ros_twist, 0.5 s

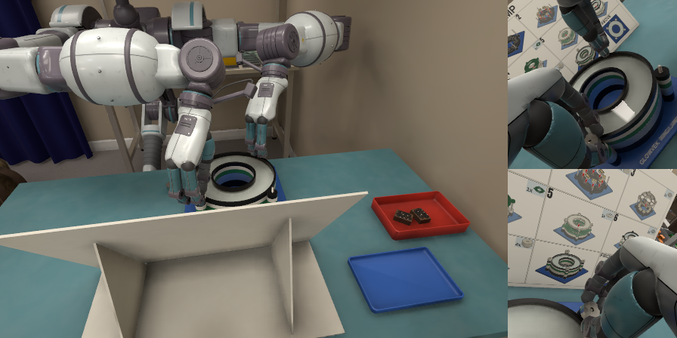R 745 242 97, 1 0 -100, 90 -43 0, 14, tips 19 40 152, 34 76 154, 9 73 153. L 578 385 97, 0 0 -100, -96 29 0, 12, tips 28 -42 153, 33 -73 154, 8 -76 154. Base. Camera 1206 333 482, -81 5 -59, 7 100 -2

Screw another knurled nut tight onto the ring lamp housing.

right_twist: {linear: {x: 0.000, y: 0.000, z: 0.000}, angular: {x: 0.00, y: 0.00, z: 0.00}}
right_gripper: {position: 0.018}
right_thumb: {thumb_x: -0.010, thumb_y: -0.042, thumb_z: 0.012}
right_index: {index_x: 0.005, index_y: 0.024, index_z: 0.007}
right_middle: {middle_x: 0.000, middle_y: 0.015, middle_z: 0.005}
left_twist: {linear: {x: 0.000, y: 0.000, z: 0.000}, angular: {x: 0.00, y: 0.00, z: 0.00}}
left_gripper: {position: 0.016}
left_thumb: {thumb_x: 0.020, thumb_y: 0.043, thumb_z: 0.014}
left_index: {index_x: 0.003, index_y: -0.020, index_z: 0.006}
left_middle: {middle_x: 0.000, middle_y: -0.023, middle_z: 0.009}
cmd_vel: {linear: {x: 0.000, y: 0.000}, angular: {z: 0.000}}
